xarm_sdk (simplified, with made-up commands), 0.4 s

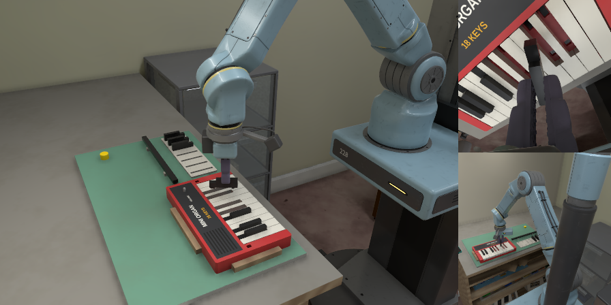R 568 34 88, -1 0 -100, -46 -89 0, 8. Base. Camera 855 626 514, -39 -78 -49, -90 44 0
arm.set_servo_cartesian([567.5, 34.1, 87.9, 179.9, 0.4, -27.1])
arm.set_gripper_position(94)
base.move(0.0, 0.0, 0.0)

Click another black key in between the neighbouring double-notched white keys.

arm.set_servo_cartesian([567.5, 77.0, 70.8, 180.2, 0.2, -0.2])
arm.set_gripper_position(1)
base.move(0.0, 0.1, 0.0)
